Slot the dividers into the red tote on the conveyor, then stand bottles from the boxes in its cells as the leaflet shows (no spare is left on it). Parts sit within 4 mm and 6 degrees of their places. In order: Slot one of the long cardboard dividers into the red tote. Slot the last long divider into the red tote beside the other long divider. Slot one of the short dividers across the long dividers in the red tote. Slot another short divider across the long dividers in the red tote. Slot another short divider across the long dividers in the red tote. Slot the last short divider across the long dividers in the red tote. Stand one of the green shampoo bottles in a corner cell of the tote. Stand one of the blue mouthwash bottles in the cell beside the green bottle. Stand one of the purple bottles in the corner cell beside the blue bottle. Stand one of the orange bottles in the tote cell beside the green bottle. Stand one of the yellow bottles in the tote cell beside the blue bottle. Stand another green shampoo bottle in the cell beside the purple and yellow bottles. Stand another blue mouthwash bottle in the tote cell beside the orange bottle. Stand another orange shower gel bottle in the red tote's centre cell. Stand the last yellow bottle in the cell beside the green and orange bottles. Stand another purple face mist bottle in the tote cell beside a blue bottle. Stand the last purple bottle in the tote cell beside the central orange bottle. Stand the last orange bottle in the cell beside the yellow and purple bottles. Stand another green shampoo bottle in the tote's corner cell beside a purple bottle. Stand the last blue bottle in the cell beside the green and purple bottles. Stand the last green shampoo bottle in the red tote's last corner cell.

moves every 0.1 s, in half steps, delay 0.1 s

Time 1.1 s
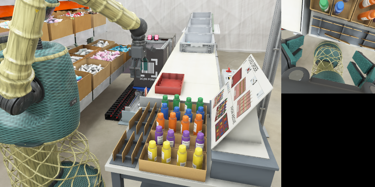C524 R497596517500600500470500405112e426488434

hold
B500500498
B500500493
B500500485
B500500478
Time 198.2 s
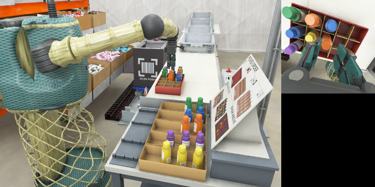C524 R552617623500600500474500403042e513536511

R484480402e486480404
R483488393e481484397
R483492393e477486398
R483496393e476496400
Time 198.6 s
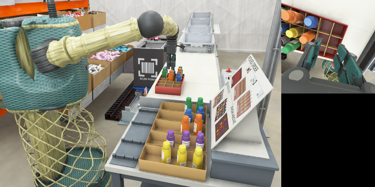C524 R549612603501600500474500403042e510532491

R483500393e471498401
R483500393e467498403
R483500393e463498404
R483502393e460502407
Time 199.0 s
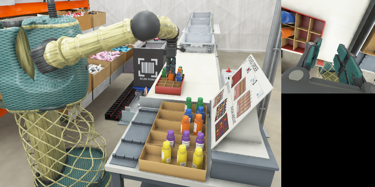C524 R545612580500600501474501403042e504531468

R481504391e454502407
R483506393e453508411
R483506393e449510410
R483506393e445512411
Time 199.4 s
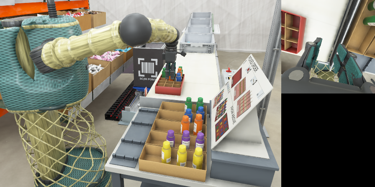C524 R542613556500600501474501403042e495532447

R483506393e442512417
R483506393e439514420
R484506394e435516421
R483508395e433518425
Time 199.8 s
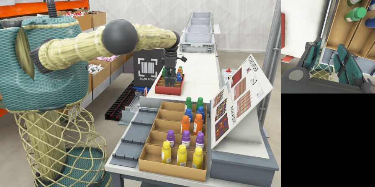C524 R539614533500600501474501403042e482534428

R481508394e430522428
R483506395e428522431
R484506394e426524435
R483508395e425524439
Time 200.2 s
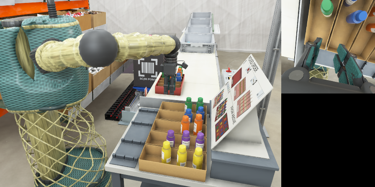C524 R535616509500600501474501403042e467539412

R481508394e423526444
R481508394e421526447
R483508395e423528452
R483508395e426532458
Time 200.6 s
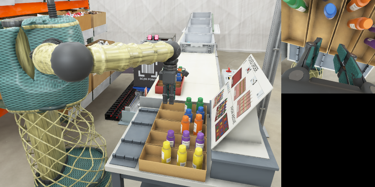C524 R532617489500600501474501403042e450545399

R483508395
R483508395
R483508395
R483508398
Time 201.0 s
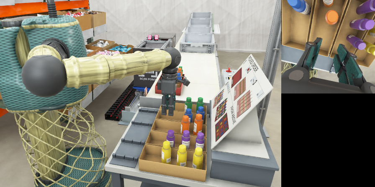C524 R529619463500600501474501403042e434552390

R484510402
R486510412
R487508422
R488506432
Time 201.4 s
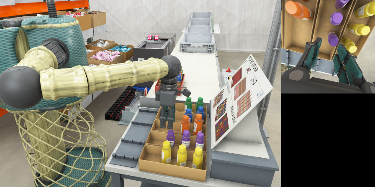C524 R526622441500600501474501403042e420557384

R490506442
R493508453
R494506463
R496506476
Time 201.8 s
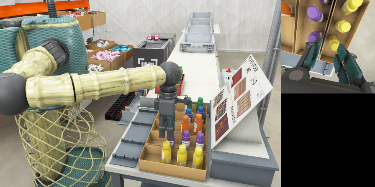C524 R524623428500600500474500403042e413561383

R497506486
R497502494
R499500499
hold
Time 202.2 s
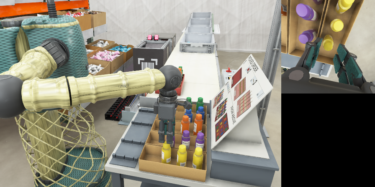C524 R523625424500600500474500403042e411562382

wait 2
R500498503
hold
R499498504
R500498503
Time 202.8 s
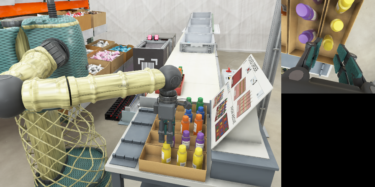C524 R523625424500600500474500403042e411562382

hold
hold
R500506503
R500512503
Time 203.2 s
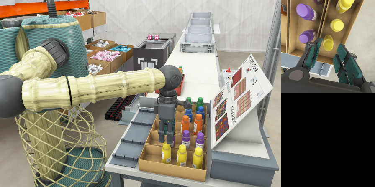C524 R523625424500600500474500403042e411562382

R500520500
R501526499
R501528501
R501526501e501512499
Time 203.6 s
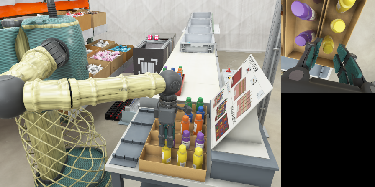C524 R523630424500600500474500403042e411562382

R500520503e499514499
R499516501e500506500
Re500500500
hold
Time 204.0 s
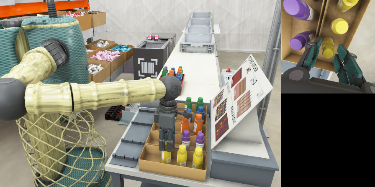C524 R524634424500600500474500403042e412564382

hold
R499500501500500500460
R499500501500500500460
R499500501500500500462
hold
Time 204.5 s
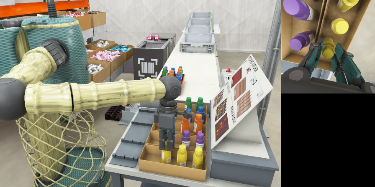C524 R523634424500600500474500403025e411564382

hold
hold
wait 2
R500482500
R501462501
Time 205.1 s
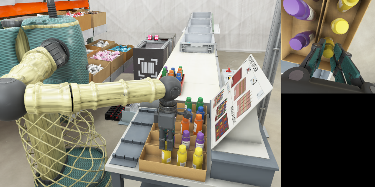C524 R523634424500600500474500403024e411564382

R500434503
R500412503
R500402503
R500406506
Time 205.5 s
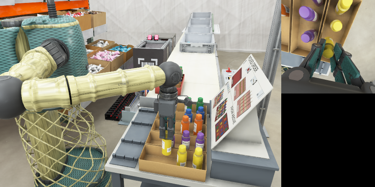C524 R523621424500600500474500403024e411563382

R501422521
R504440541
R507458569
R509470593
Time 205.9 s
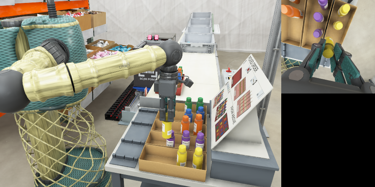C524 R524604430500600500474500403024e413558383

R510482606
R510490609e554472517
R510498612e561474521
R510504609e564474524
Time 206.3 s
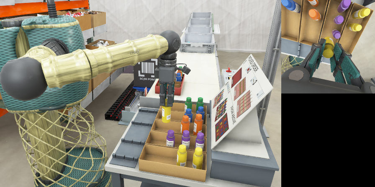C524 R525600453500600499474499403024e424551386

R510506609
R510506612
R509506610
R510508609e572472541
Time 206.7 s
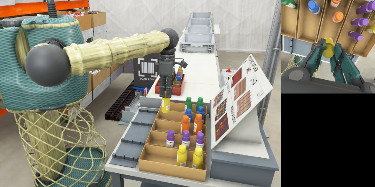C524 R527602476500600499474499403024e438545393

R512508610e575478544
R512508610e575472549
R510508612e577470556
R509508610e577476559
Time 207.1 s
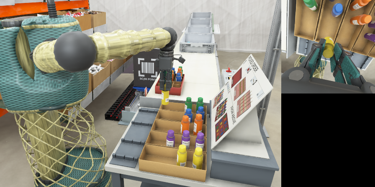C524 R529604500499600499474499403024e455538403

R512506610e577482562
R510508609e574478568
R512508610e572480572
R510508609e571484576
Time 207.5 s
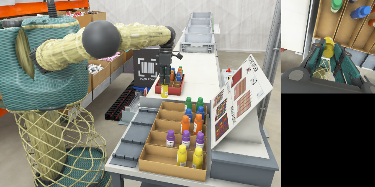C524 R531606523500600499474499403024e471533417

R510508609e568486579
R510508609e565488582
R512508610e564490589
R512508610e560492590
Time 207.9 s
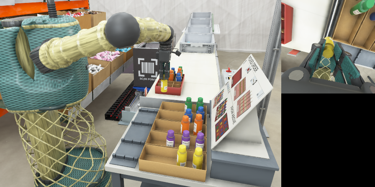C524 R532608547499600499474499403024e486529435

R509508610e555494592
R510506609e551496593
R512508610e548500596
R512508610e544502597
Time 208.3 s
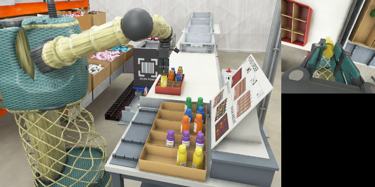C524 R534609571499600499474499403024e498528456

R510508609e540504599
R510508609e534504599
R510508609e530506597
R512508607e527510600
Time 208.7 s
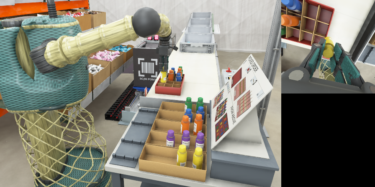C524 R535611591499600500474499403024e506528478

R512510605e523512599
R510510600e519514598
R510510589e513514583
R507510575e509514571
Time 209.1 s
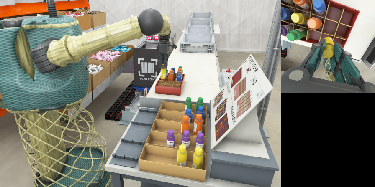C524 R537614616499600499474499403024e511531500

R506510559e506512557
R506510542e504510541
R504510527e503508525
R501510516e501508516
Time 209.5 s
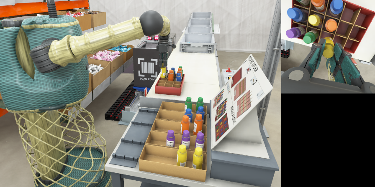C524 R538616628500600500474500403024e512533513

R501504507
hold
R500498500
hold
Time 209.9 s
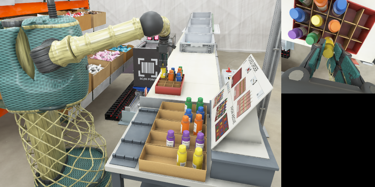C524 R538617630500600500474500403024e512534515

hold
hold
R500500500
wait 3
R499512499
R500528497
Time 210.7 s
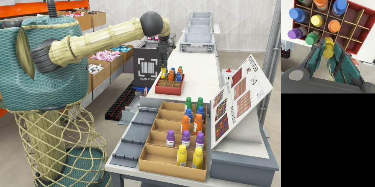C524 R538618630500600500474500403024e513534515

R500548500e507526501
R500558500e508532503
R500556500e507530504
R500544500e506524506
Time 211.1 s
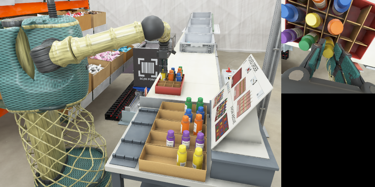C524 R539629629500600500474500403024e514539515

R499528499e503514503
R500512500499500499512e501508501
R500504500e500502500
R500504500500500500500
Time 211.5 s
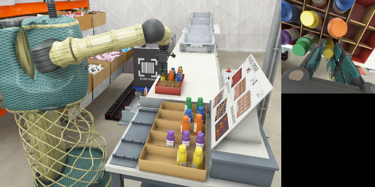C524 R538633629500600500474500403029e515543516

hold
hold
hold
hold
R500484500
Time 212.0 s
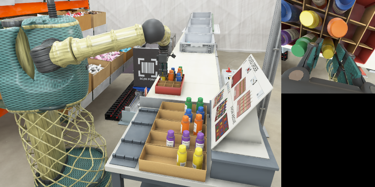C524 R538634629500600500474500403036e515543516

R499464499
R499444496e494474489
R499434487500500500506e493468482
R498438465e490464459
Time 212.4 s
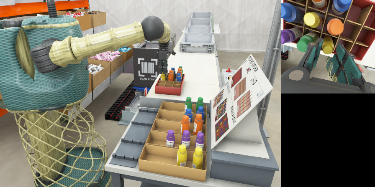C524 R538627629500600500474500403036e514539515

R494448438e488466435
R494464412e488476412
R494476398e486480401
R494488393e481486397
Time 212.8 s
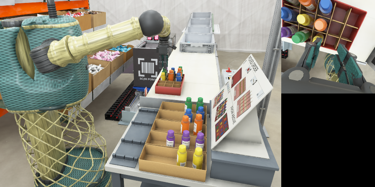C524 R538616616501600500474500403042e512532502

R493496391e478492397
R493500388e474496395
R493502388e470498400
R493504391e467504400
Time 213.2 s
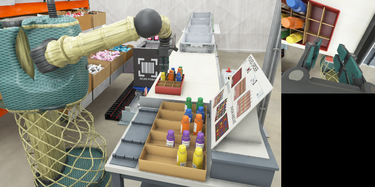C524 R537614593501600500474501403042e507530479

R493504391e463504401
R494504390e459504403
R493504388e454506404
R493504391e452510407
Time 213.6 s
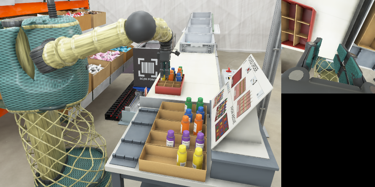C524 R536615569501600500474501403042e499530457

R493504391e447510411
R493504391e443510413
R491504390e439512414
R493504391e437516418
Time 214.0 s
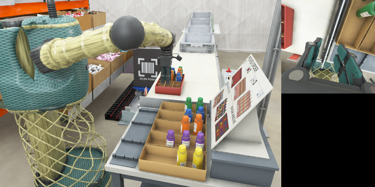C524 R535616545501600500474501403042e488533436

R493504391e433518420
R493502391e432518427
R493502391e429520430
R493502391e428522434
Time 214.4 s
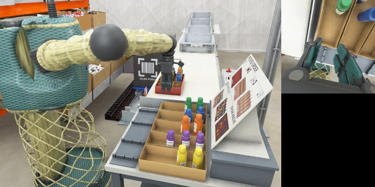C524 R533617521500600501474501403042e474537418

R491504393e429520441
R493504391e428526442
R494504393e426526447
R493506391e426526452
